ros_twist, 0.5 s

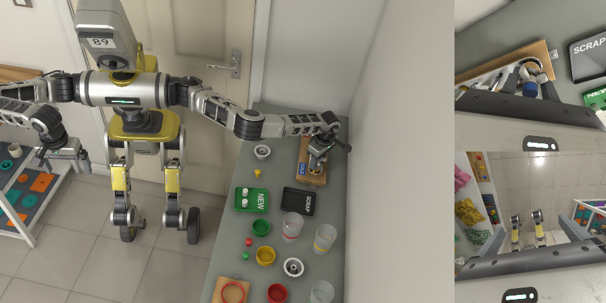R 388 -111 258, 0 0 -100, 0 -100 0, 110. L 170 694 71, 0 0 -100, 70 -71 0, 41. Camera 1116 371 1190, -66 -1 -75, -3 100 2

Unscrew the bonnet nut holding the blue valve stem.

right_twist: {linear: {x: 0.000, y: 0.000, z: 0.000}, angular: {x: 0.00, y: 0.00, z: 0.00}}
right_gripper: {position: 0.110}
left_twist: {linear: {x: 0.001, y: 0.000, z: 0.000}, angular: {x: 0.00, y: 0.00, z: 0.00}}
left_gripper: {position: 0.066}
